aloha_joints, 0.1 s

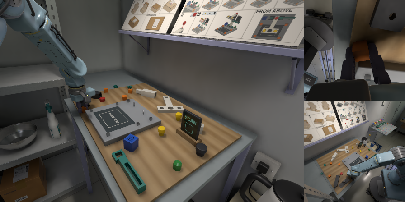R joints -12 36 -3 103 -10 48 -77, 561 90 29, 0 0 -100, 95 -30 0, 21. Torso joints 463. Camera 43 -358 392, 87 19 -44, 24 -97 5
[-0.218, 0.627, -0.056, 1.804, -0.168, 0.833, -1.346, 0.29, 0.463]

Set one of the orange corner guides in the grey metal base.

[-0.218, 0.620, -0.057, 1.802, -0.172, 0.844, -1.348, 0.00, 0.463]
